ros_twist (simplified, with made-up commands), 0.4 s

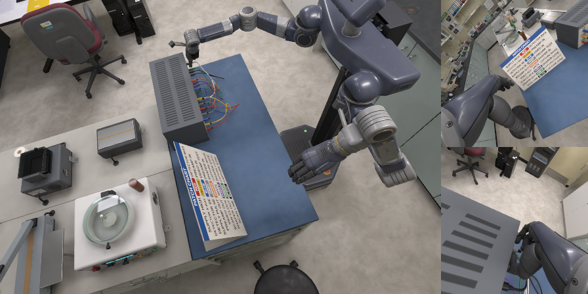R 648 -444 985, 21 18 -96, -10 -97 -21, 12, tips 16 27 106, 17 66 107, 7 43 70, -10 41 61, -22 40 55. L 377 432 1260, 0 0 -100, -100 0 0, 96, tips 15 12 123, 21 -106 124, 4 -106 125, -13 -107 122, -28 -104 102. Base. Camera 635 669 1994, -1 -47 -88, -96 26 -12

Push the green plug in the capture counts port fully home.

right_twist: {linear: {x: -0.030, y: 0.001, z: 0.033}, angular: {x: -0.01, y: 0.00, z: 0.03}}
right_gripper: {position: 0.012}
right_thumb: {thumb_x: 0.003, thumb_y: 0.002, thumb_z: 0.001}
right_index: {index_x: 0.000, index_y: 0.000, index_z: 0.000}
right_middle: {middle_x: -0.001, middle_y: 0.000, middle_z: 0.003}
right_ring: {ring_x: 0.000, ring_y: 0.000, ring_z: 0.004}
right_little: {little_x: 0.000, little_y: -0.003, little_z: 0.004}
left_twist: {linear: {x: 0.000, y: 0.000, z: 0.000}, angular: {x: 0.00, y: 0.00, z: 0.00}}
left_gripper: {position: 0.096}
left_thumb: {thumb_x: 0.000, thumb_y: 0.000, thumb_z: 0.000}
left_index: {index_x: 0.000, index_y: 0.000, index_z: 0.000}
left_middle: {middle_x: 0.000, middle_y: 0.000, middle_z: 0.000}
left_ring: {ring_x: 0.000, ring_y: 0.000, ring_z: 0.000}
left_little: {little_x: 0.000, little_y: 0.000, little_z: 0.000}
cmd_vel: {linear: {x: 0.000, y: 0.000}, angular: {z: 0.000}}
